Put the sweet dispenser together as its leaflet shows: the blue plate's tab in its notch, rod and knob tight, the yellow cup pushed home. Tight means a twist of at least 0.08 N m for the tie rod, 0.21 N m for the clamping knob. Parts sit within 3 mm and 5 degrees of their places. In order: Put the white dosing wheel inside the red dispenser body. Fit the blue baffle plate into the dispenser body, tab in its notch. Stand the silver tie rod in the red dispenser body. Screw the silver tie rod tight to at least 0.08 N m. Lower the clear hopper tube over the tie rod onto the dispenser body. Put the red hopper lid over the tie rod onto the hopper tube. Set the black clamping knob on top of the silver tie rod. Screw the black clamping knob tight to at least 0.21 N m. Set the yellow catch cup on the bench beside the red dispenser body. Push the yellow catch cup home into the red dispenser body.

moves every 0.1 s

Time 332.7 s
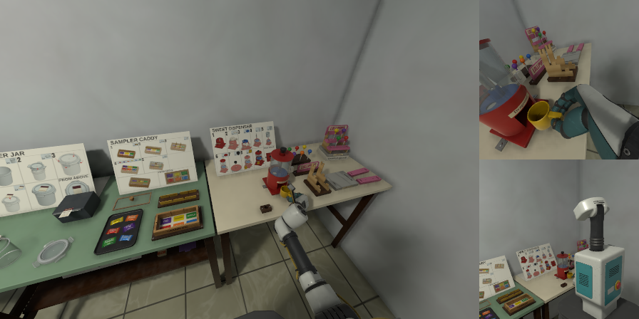C536 R567654389477562575596501529009t515533624i524557625m506557625r490543556l478541551e559630266

R493500519
R494498519501500500500
R494498519
R494498519
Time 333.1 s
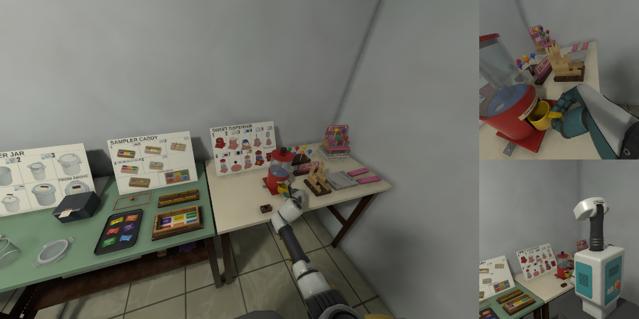C536 R565655395477561575596501529009t515533624i524557625m506557625r490543556l478541551e556628273

R493499518
R494498514i497491497
R496498510
R497498508
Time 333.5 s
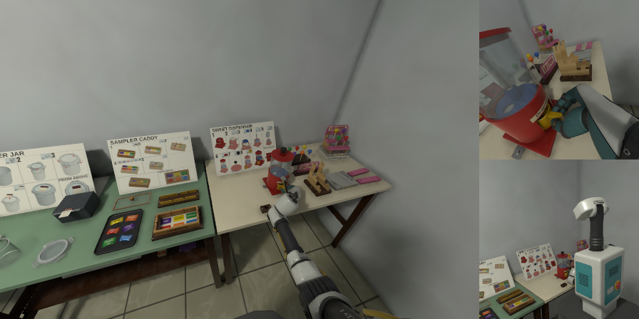C536 R563655402477561576596501529009t515533624i523557625m506557625r490543556l478541551e552626279

R498499506
R498498504
hold
hold
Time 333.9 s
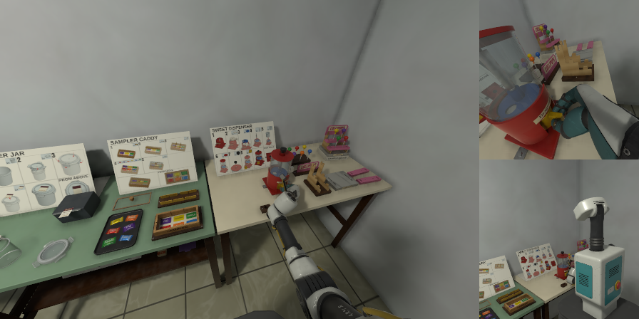C536 R562655405477561576596501529009t514533624i523557625m506557625r490543556l478541551e551625281

hold
R499498500t501508498i500496499m500496499
Rt501500500i500500501m500499500
R499498499t500498500i500502500m500502500
R500497498t500496500i499504500m500504500
R501494491t500490500i500512500m500513500r500499502l500499501
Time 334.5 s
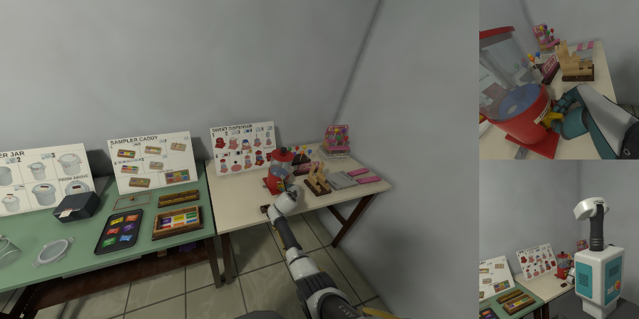C536 R562655404477561576596501529014t514530624i523559625m506559625r490543556l478541551e551626281

R504490484t501478500i500523500m500524500r500496503l501498505
R505486477t501470500i501529500m500531500r500499505l500499504
R507483475t501467498i501532499m500534500r500499504l500499503
R506481476t500478498i501522499m500524499r500501505l501499504
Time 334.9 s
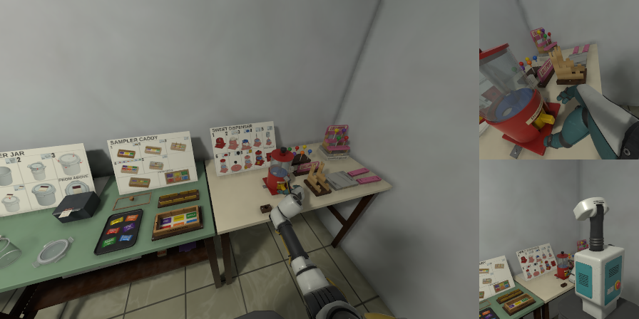C536 R565650396477561576596501529088t515494624i524597626m506599626r490541561l478539555e556628274

R506477478l501499504
R505467479i500505499r500500503
R505458481t500499500r500500502
R504453482l500500501
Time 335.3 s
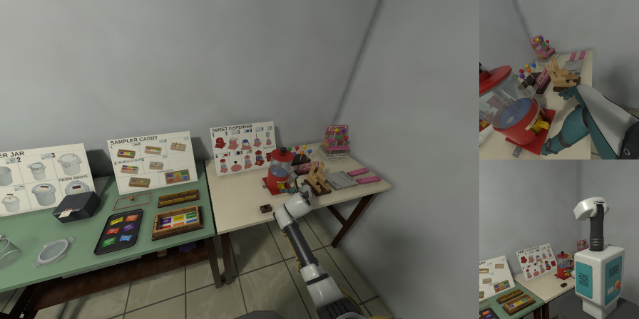C536 R567636388477561576596501529096t515488623i524606624m506606625r490541565l479539559e562629268

R504454484r500499501
R502461487
R501471490
R500484494
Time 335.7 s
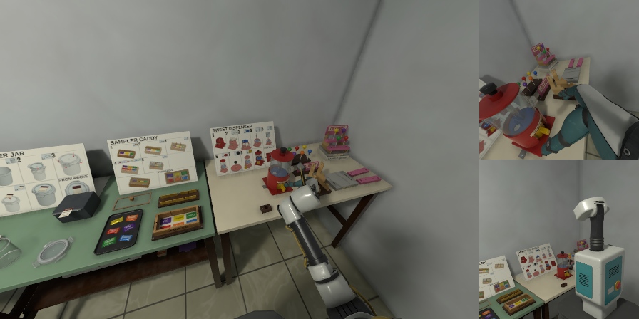C536 R568623383477561576596501529096t515488623i524606624m506606625r490540566l478539560e567627268

R500493498
hold
hold
hold
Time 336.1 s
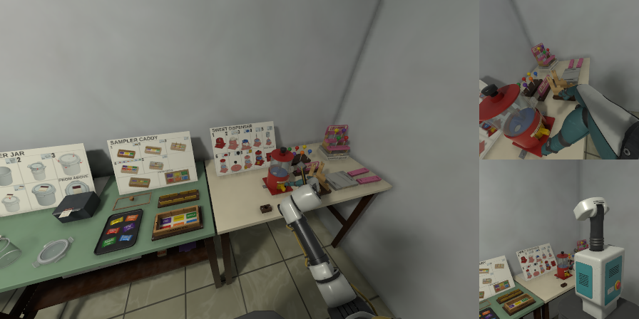C536 R569622383477561576596501529096t515488623i524606624m506606625r490540566l478539560e568627268

hold
hold
hold
hold
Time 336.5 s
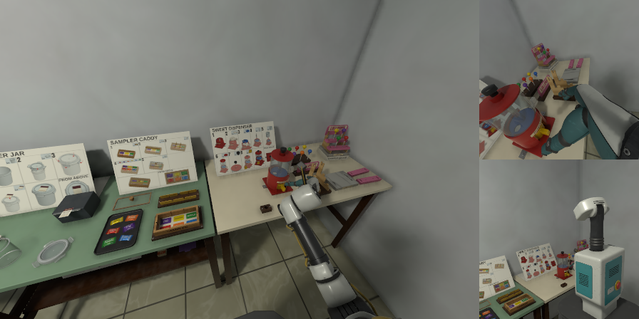C536 R569622383477561576596501529096t515488623i524606624m506606625r490540566l478539560e568627268

hold
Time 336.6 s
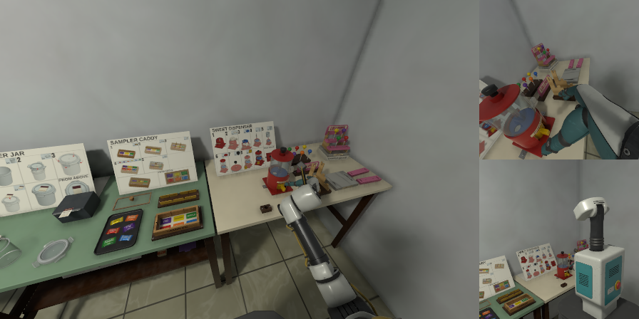C536 R569622383477561576596501529096t515488623i524606624m506606625r490540566l478539560e568627268

hold
hold
hold
hold
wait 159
done
